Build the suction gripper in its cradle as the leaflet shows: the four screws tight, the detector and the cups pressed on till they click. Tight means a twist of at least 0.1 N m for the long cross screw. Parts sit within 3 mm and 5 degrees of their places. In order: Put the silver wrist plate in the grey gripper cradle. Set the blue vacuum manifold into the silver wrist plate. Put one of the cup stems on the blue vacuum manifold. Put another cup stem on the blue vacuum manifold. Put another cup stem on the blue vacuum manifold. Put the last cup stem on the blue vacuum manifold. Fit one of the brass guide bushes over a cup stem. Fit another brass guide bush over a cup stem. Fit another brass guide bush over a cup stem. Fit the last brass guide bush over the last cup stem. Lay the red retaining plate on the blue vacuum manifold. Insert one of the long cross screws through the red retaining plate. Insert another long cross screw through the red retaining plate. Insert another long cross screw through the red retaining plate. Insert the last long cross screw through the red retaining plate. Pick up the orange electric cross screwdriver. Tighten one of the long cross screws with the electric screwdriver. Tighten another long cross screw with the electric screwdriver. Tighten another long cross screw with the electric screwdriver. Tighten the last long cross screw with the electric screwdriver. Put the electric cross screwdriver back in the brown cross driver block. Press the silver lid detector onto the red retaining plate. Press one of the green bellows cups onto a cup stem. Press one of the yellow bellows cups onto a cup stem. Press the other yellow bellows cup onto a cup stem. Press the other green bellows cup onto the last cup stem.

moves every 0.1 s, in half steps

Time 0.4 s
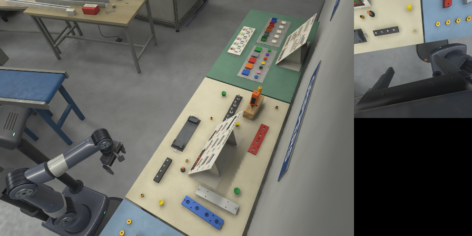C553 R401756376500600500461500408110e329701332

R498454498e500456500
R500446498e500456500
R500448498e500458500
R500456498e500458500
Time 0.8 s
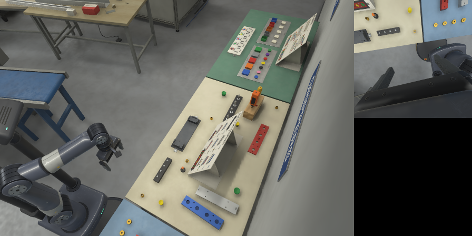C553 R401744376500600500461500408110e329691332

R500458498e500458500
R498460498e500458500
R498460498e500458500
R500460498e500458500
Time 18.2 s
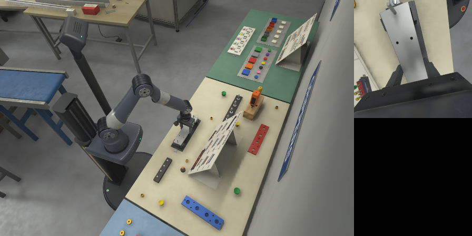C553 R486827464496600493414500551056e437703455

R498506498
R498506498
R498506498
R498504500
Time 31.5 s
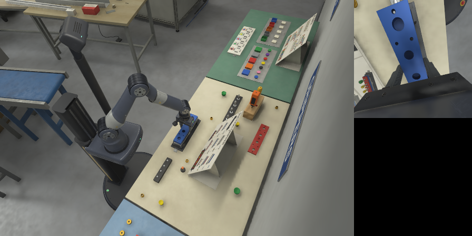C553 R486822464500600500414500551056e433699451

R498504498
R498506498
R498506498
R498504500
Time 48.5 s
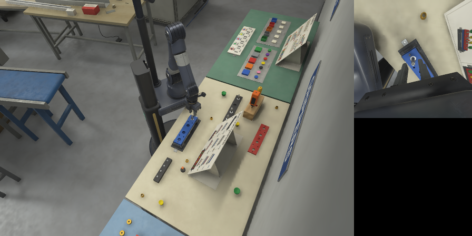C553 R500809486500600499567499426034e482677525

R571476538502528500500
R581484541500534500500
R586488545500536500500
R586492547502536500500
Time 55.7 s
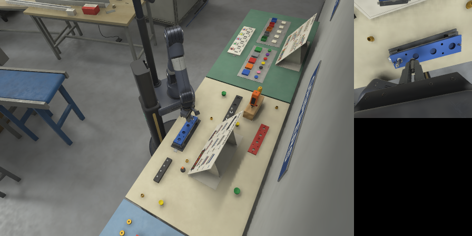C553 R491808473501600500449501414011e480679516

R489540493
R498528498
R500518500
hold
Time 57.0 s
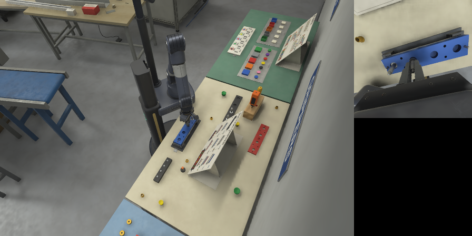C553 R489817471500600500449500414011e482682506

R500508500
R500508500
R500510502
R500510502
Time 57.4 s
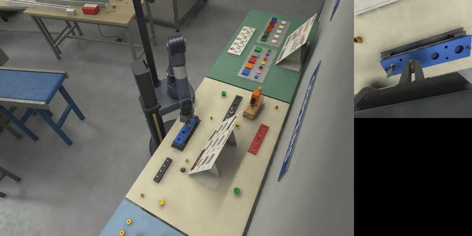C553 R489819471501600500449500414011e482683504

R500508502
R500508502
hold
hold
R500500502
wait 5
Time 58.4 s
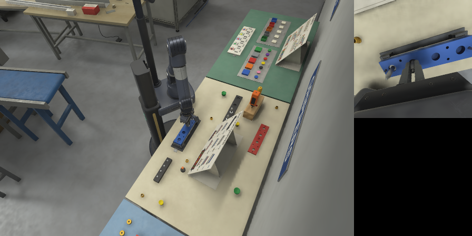C553 R489820471501600499449500414011e483684503

R500500502500500500514
R500500502500500500509
hold
hold
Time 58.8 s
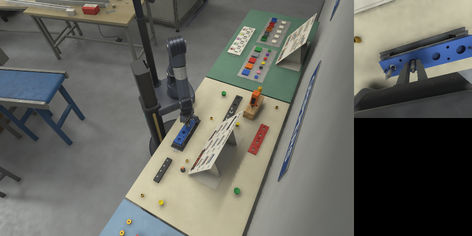C553 R489821471501600499449500414020e483684503

R500492500
R500478500
R500462500
R500450500
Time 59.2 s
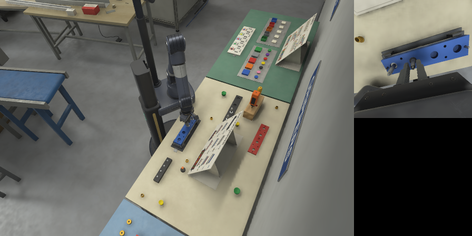C553 R489816471501600499449500414020e481682508

R513450505500500502518
R532454514
R557464524
R578474531
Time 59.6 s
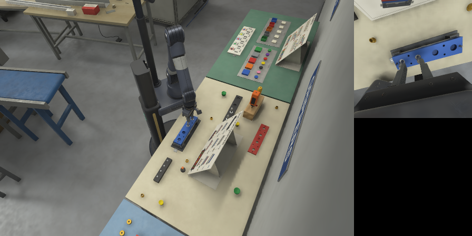C553 R494807473500600499449499414036e481678519

R593482536
R597490537
R597494537502500498500
R597498537
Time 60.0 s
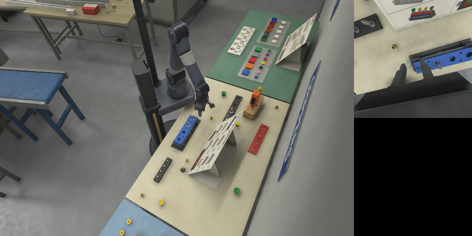C553 R516804482499600500449499414038e487678523

R597502537
R599504539
R599506539
R597510537
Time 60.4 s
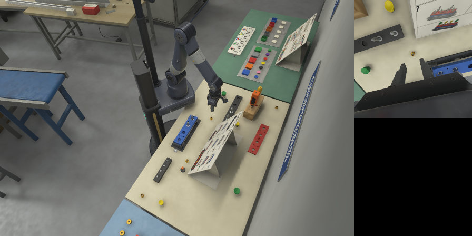C553 R537804490500600500449500414038e496680523

R597512537
R597516537
R591520536
R584524533
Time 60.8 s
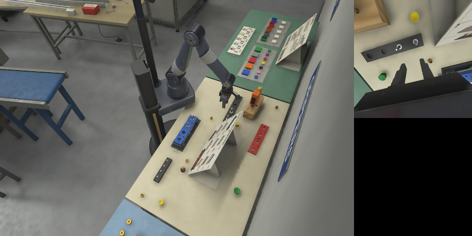C553 R557807498500600500449500414038e509684523

R569528526
R548532519
R529530511500500498500
R515528504
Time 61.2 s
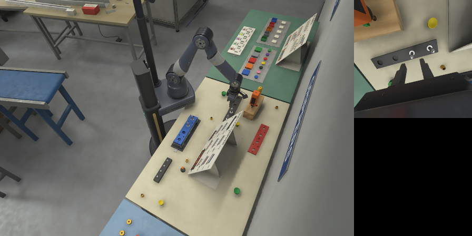C553 R568813503500600500449500414038e519689522

R504520502
R500512500
R498504500
hold
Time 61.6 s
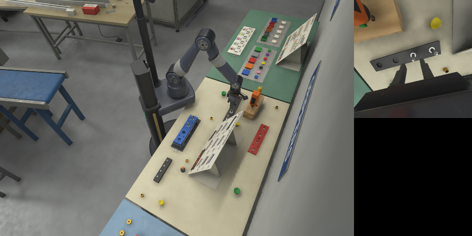C553 R569816503500600500449500414038e522691522

hold
R498510500
R498524500
R500540498
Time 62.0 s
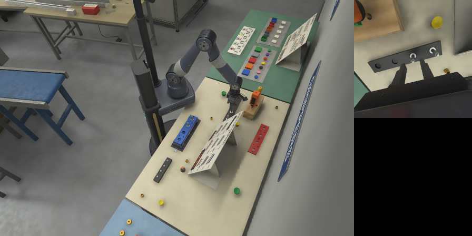C553 R569820503500600500449500414038e523692521

R500550498500500500488
R500548500
R498538500
R498524500
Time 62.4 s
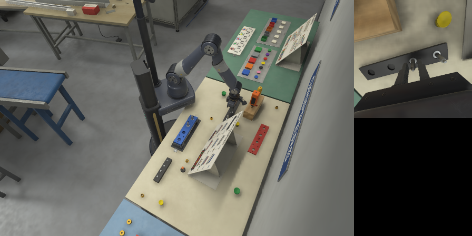C553 R569829502500600500449500414026e530698518

R498514500
hold
hold
R500498500500500500474
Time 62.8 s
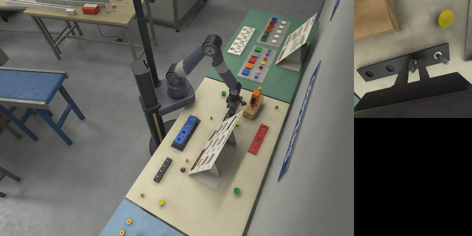C553 R569831502500600500449500414026e531699518

hold
hold
hold
hold
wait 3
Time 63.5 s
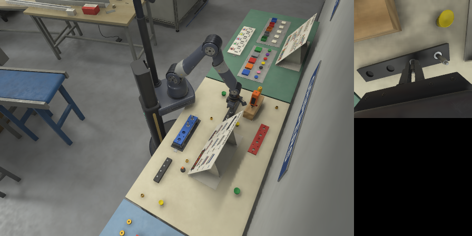C553 R569831502500600500449500414011e531699518

R498486500
R496470500
R485456494
R468446484
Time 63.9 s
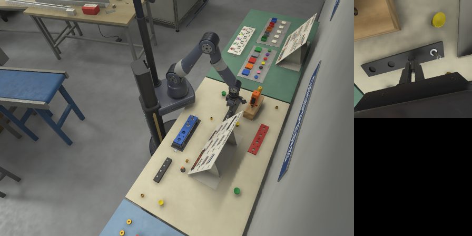C553 R567824502500600500449500414011e527695519

R442444470
R421446461
R412456456500500500500
R408462454
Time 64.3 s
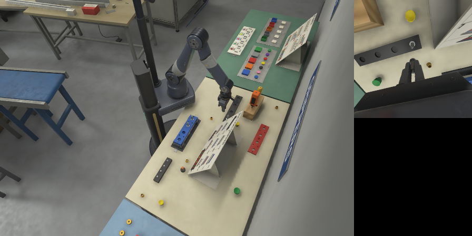C553 R550813493501600500449501414011e511686518

R406468454
R406472452
R404476451
R404480451
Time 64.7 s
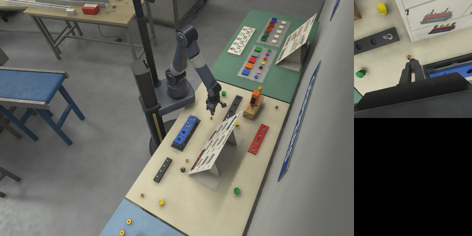C553 R532808484501600500449501414011e497681518

R404484451
R404486451
R402488451
R402492451
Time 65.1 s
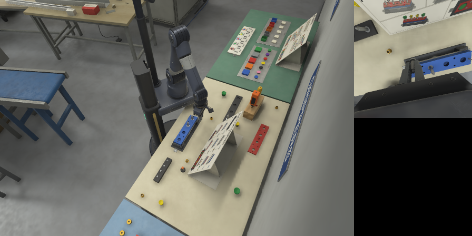C553 R509805472501600500449501414011e487679518

R402498449
R404504449
R410514454
R419522457
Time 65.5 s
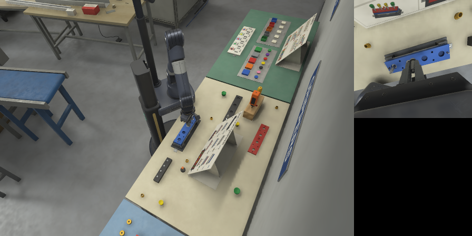C553 R489806462501600500449501414011e480680512

R438532467
R461538478
R483536490
R494530497
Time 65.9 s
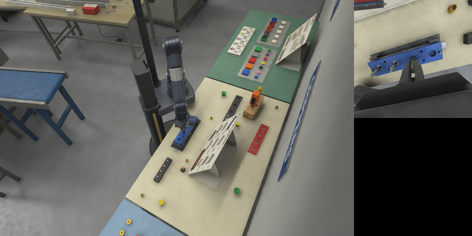C553 R482813458501600500449500414011e478684503

R500518500
R500508500
R500504502
hold
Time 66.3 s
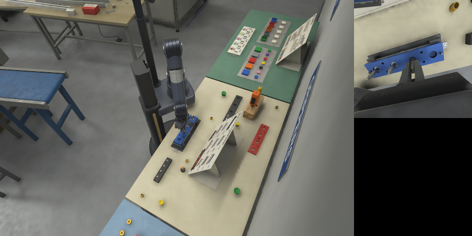C553 R481816458500600500449500414011e478685500

hold
R502498500
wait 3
R502500500
hold
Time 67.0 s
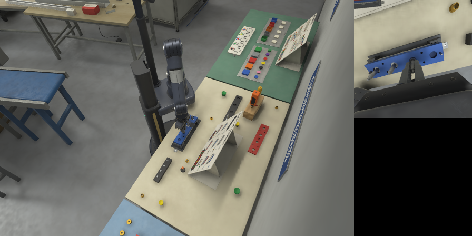C553 R482816457500600500449500414011e478685500

hold
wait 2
R500502504
R500504504500500502500
R502506502
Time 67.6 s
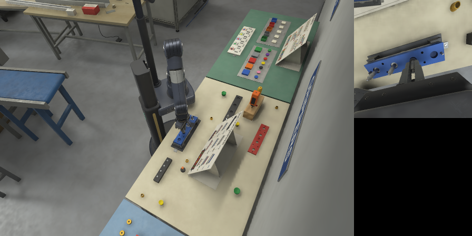C553 R482817458500600500449500414011e478685500

R502508500
R500508500
R500508502
R500510502
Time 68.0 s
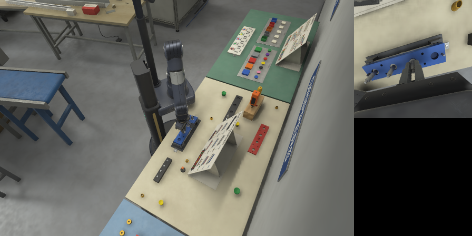C553 R482819458499600500449499414011e479686498

R500508502
R502508502
R502506502
hold
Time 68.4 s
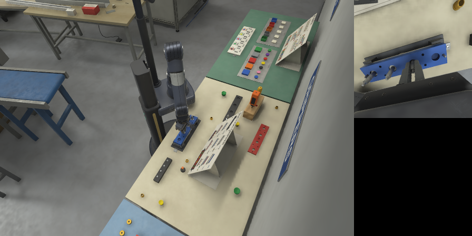C553 R482820458499600500449499414011e479687496

hold
R500500502
hold
R500500502500500500515
R500500502500500500509
hold
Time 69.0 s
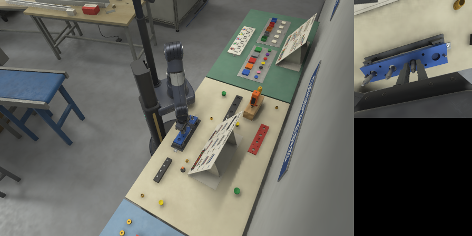C553 R482820458500600500449499414020e479687496

hold
R502490500
R502476500
R500462500
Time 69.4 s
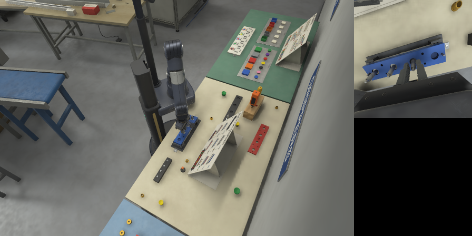C553 R482818458500600500449500414020e479686498

R500452502
R515450506500500500518
R538452516
R565462525
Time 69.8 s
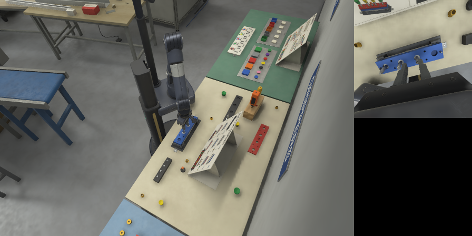C553 R485808459500600499449499414030e479681508

R588474534
R599484539
R603490541
R607496540
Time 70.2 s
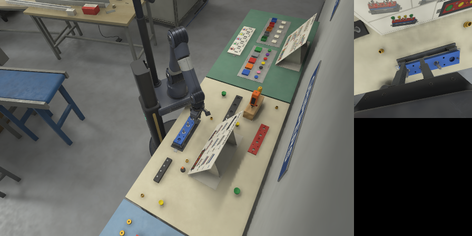C553 R508803468499600499449499414038e485680516

R607500538
R607504538
R607506540502500498500
R605510540
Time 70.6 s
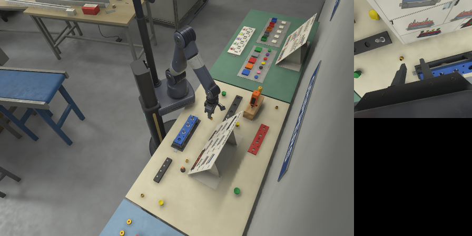C553 R531804477499600500449499414038e494681517

R605514540
R601518539
R597524535
R584530531
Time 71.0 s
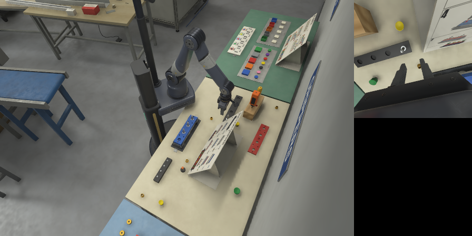C553 R552808485499600500449500414038e507685516

R565534525
R542532515
R519530508
R506524501500500498500
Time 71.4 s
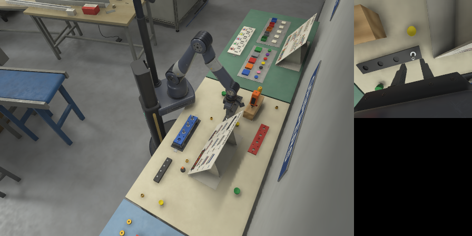C553 R560814488500600500449500414038e516690515

R500514500
R500504500
hold
R500500500
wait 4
R498500500
hold
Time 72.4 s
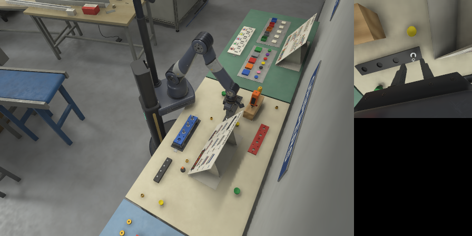C553 R560817488500600500449500414038e517691514

hold
R498498500
hold
R498502500
R498510500
R498522500
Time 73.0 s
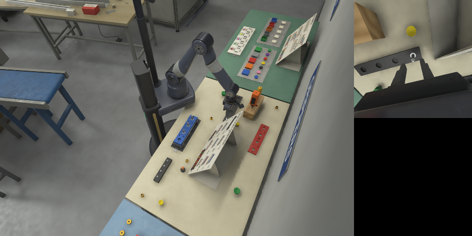C553 R560817487500600500449500414038e518691514

R500538500
R500552500500500500488
R500548500
R498538500
